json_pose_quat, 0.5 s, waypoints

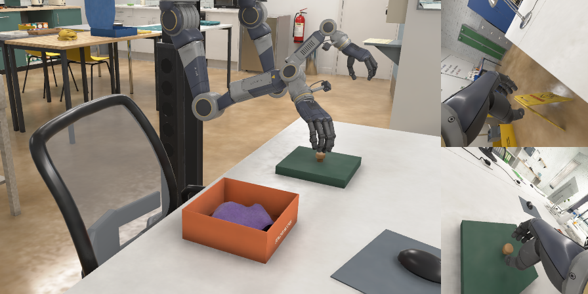R 612 -178 70, 18 -10 -98, 86 -47 21, 45, tips 15 17 124, 21 77 125, 4 77 125, -13 77 122, -28 79 109. L 478 415 172, 12 31 -94, -99 -4 -14, 46, tips 15 -17 124, 21 -77 126, 4 -77 125, -13 -78 122, -28 -80 109. Base. Camera 1144 -1313 504, -59 74 -34, 78 63 2
{"right": {"position": [0.612, -0.178, 0.070], "rotation": [0.091, 0.854, 0.509, 0.054], "gripper": 0.045, "thumb": [0.015, 0.017, 0.124], "index": [0.021, 0.077, 0.125], "middle": [0.004, 0.077, 0.125], "ring": [-0.013, 0.077, 0.122], "little": [-0.028, 0.079, 0.109]}, "left": {"position": [0.478, 0.415, 0.172], "rotation": [0.158, -0.718, 0.675, 0.062], "gripper": 0.046, "thumb": [0.015, -0.017, 0.124], "index": [0.021, -0.077, 0.126], "middle": [0.004, -0.077, 0.125], "ring": [-0.013, -0.078, 0.122], "little": [-0.028, -0.080, 0.109]}, "base": [0.000, 0.000, 0.000]}

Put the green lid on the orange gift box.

{"right": {"position": [0.612, -0.179, 0.047], "rotation": [0.091, 0.856, 0.505, 0.053], "thumb": [0.015, 0.016, 0.124], "index": [0.021, 0.077, 0.126], "ring": [-0.013, 0.077, 0.121]}, "left": {"position": [0.478, 0.414, 0.173], "rotation": [0.160, -0.716, 0.677, 0.062], "thumb": [0.015, -0.016, 0.124], "index": [0.021, -0.076, 0.126], "ring": [-0.013, -0.078, 0.121], "little": [-0.027, -0.079, 0.109]}}
